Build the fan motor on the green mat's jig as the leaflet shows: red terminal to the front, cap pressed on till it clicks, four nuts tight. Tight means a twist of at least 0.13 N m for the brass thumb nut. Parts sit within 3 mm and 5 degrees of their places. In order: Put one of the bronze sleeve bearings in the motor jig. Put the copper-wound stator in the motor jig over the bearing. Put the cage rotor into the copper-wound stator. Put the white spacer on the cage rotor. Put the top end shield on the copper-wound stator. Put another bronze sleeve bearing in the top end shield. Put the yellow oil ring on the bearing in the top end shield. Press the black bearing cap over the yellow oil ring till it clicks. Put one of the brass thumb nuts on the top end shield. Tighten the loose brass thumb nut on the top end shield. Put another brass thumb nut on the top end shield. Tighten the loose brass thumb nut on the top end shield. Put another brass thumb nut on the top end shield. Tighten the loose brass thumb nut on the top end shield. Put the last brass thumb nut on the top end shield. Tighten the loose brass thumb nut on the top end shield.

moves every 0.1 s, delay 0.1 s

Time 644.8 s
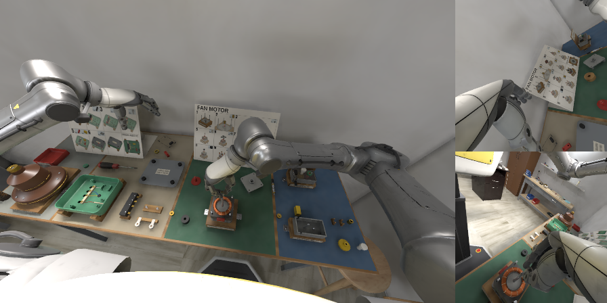C549 R496618308508599492402506482005t517538633i526558635m506562635r489547560e602584311 L422585364496596527423514438104t509510633i525388635m507387635r489387631e351564270 E507549

Rt498509498
Rt498509498
Rt498509497
Rt498509497
Rt498509497
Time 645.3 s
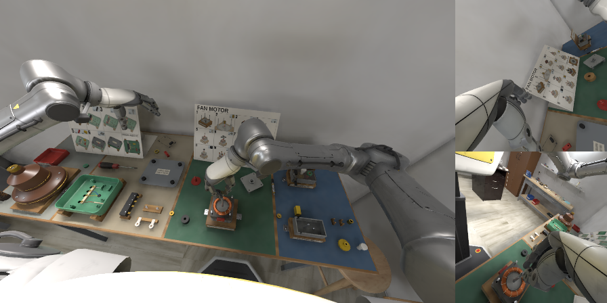C549 R496618308507599492402506482005t517538634i526558635m506562635r489547560e602584311 L422585364496596527423514438104t509510633i525388635m507387635r489387631e351565270 E507549

Rt498509497
Rt498509497
Rt498509497
Rt498509497
Rt498509497
R500501498t498509497
R501505497t498509497
R501509496t498509497
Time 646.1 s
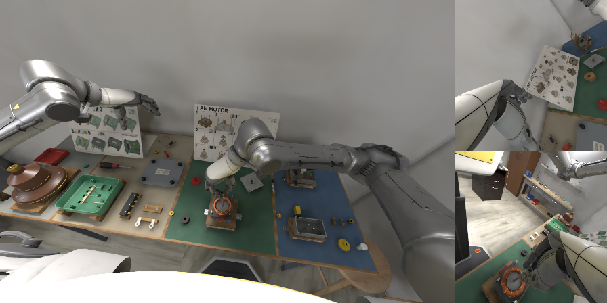C549 R496619308507599492402506482005t517538634i526558635m506562635r489547560e602585311 L422585364496596527423514438104t509510633i525388635m507387635r489387631e351565270 E507549

R501508497t498509497
R501506498t498509497
R501504498t498509498
R501504498t497508498
R501504499t497509497
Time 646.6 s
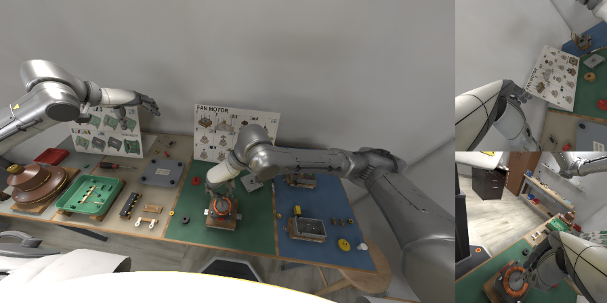C549 R496622307508599492402506482005t516538634i526558635m506562635r489547560e602587309 L422585364496596527423514438104t509510633i525388635m507387635r489387631e351565270 E507549

R501504499t497509497
Rt497509497
R500501499t497509497
Rt497509497
R501499499t497509497
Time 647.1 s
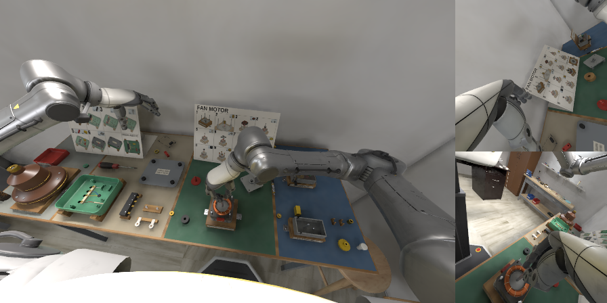C549 R496624307507599492402506482005t517538634i526558635m506562635r489547560e602588309 L422585364496596527423514438104t509510633i525388635m507387635r489387631e351565270 E507549

Rt497509497
Rt497509497
R501500499t497509497
R501505499t497509497
R501512498t497509497
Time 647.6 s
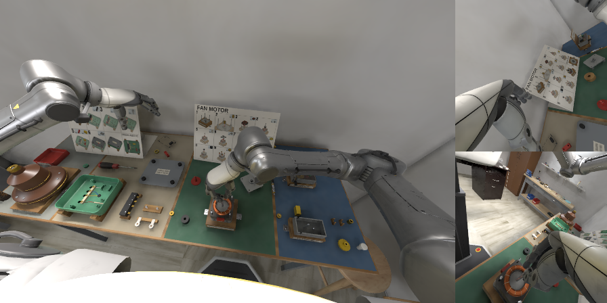C549 R496625308507599492402506482005t517538634i526558635m506562635r489547560e602588309 L422585364496596527423514438104t509510633i525388635m507387635r489387631e351565270 E507549

R501518498t497509497
R501522498t497509497
R501523499t497509497
R501524499t497509497
R501520499t497508497
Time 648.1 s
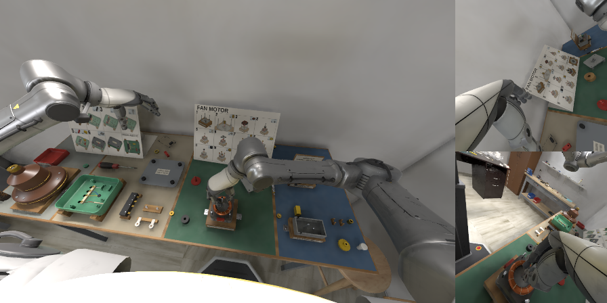C549 R496636308508599492402506482005t517538634i526558635m506562635r489547560e602595305 L422585364496596527423514438104t509510633i525388635m507387635r489387631e351565270 E507549

R501516498t496508497
R501510499t496509498
R501505499t496509498
R501502499t496509498
Rt496509497
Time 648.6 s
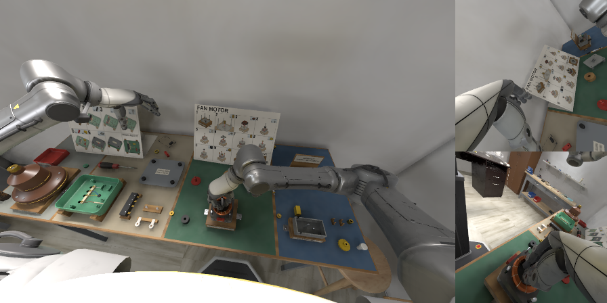C549 R496641308507599492402506482006t516538634i526558635m506562635r489547560e602598303 L422585364496596527423514438104t509510633i525388635m507387635r489387631e351565270 E507549

Rt496509497
Rt496509497
Rt496509497
Rt496509497
Rt497507498i499497499m500497499
Rt499502500i500499500m500499500
Rt500499500i500501500m500501500
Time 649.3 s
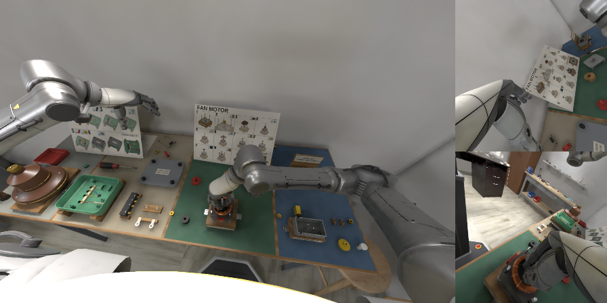C549 R496641308507599492402506482006t516537634i526558636m506562635r489547560e602598303 L422585364496596527423514438104t509510633i525388635m507387635r489387631e351565270 E507549

hold
Ri500501500m500501500
Rt500499500i500501500m500501500
Rt500497500i500503500m500504500
Rt499494500i500508500m500508500r500499503
Rt499496500i500509500m500509500r500497507
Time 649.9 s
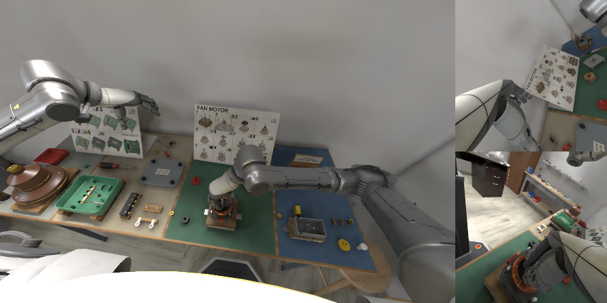C549 R496641308507599492402506482012t516534634i526561636m506564634r489547560e602598303 L422585364496596527423514438104t509510633i525388635m507387635r489387631e351565270 E507549

Rm500509501r500497507
Ri499502500m500508502r500498506
Rt499497500i499502500m501508502r500499504
Rm501508503r500500503
hold
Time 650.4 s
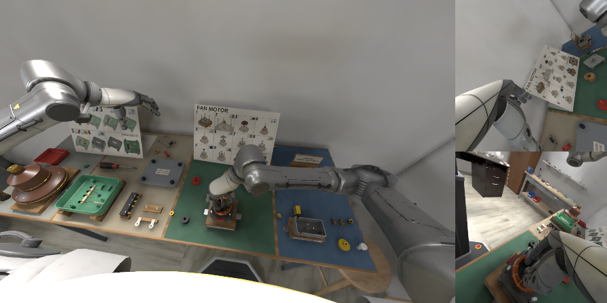C549 R496641308507599492402506482019t516533634i525569635m507568633r489543570e602598303 L422585364496596527423514438104t509510633i525388635m507387635r489387631e351565270 E507549

Rm500506503r500500501
R500500499t500499500m500504502
R500496499t500504500i500498500m500501501r500500499
R500489499t500509498i500496499m500499500r500500497
R500479499t500509498i500496499m500497499r500500497
R501470499t499496501i501502501m500500501r500500502
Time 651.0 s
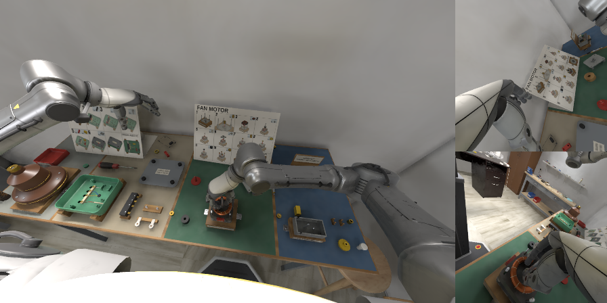C549 R496637307507599492402506482011t517540632i525566634m507568634r489543568e602595305 L422585364496596527423514438104t509510633i525388635m507387635r489387631e351565270 E507549

R501464499
R501463498
R501468498i500501500
R501476499
R500487499
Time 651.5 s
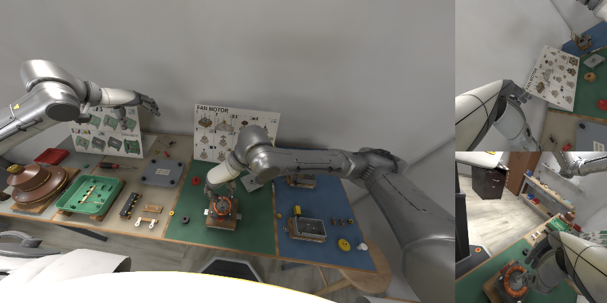C549 R496620307507599493402506482020t516533634i526569636m507569635r489543572e602585310 L422585364496596527423514438104t509510633i525388635m507387635r489387631e351565270 E507549

R501495499
R501499499
hold
hold
hold
R501489499500499500500t499497500i500503500m500503500
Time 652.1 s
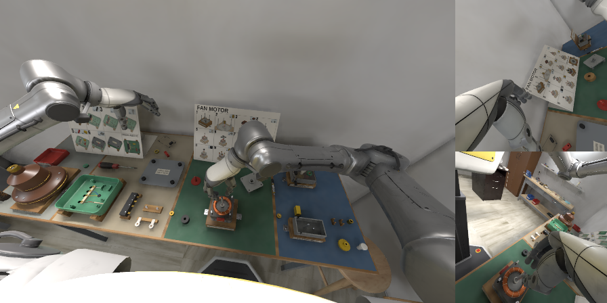C549 R496619308507599492402506482020t516533634i526569636m507569635r489543572e602585311 L422585364496596527423514438104t509510633i525388635m507387635r489387631e351565270 E507549

R503479501501498502500t499493500i500506500m500507500
R511477508505497505500t498491500i500509500m500509500
R520484515509497507500t498490500i500510500m500510500
R525499520513496509500t498489500i500511500m500511500
R526514521515496510500t498489500i500511500m500511500
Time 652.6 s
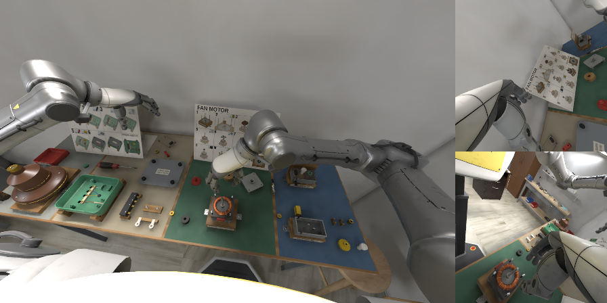C549 R502612314498600504403499477046t513520634i526582636m507582636r489543572e612581307 L422585364496596527423514438104t509510633i525388635m507387635r489387631e351565270 E507549

R527525523514496508500t498489500i500511500m500511500
R529528526512495505500t498489500i500510500m500510500
R531531530509495501500t498489500i500510500m500510500
R532532532505495498500t498490500i500510500m500511500
R531532533499495495500t498490500i500511500m500511500
